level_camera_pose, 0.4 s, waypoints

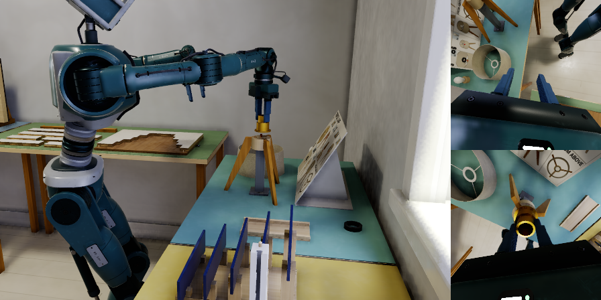R 133 272 1412, 0 100 0, 54 0 -84, 34. L -120 249 1757, 20 84 -50, -92 34 21, 48. Base. Camera 553, 0 27 96, 100 -1 0
R533568603500600500554500416034 L470562689520584450408534521048 B500500500

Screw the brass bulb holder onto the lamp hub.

R532570603501600501553500415025
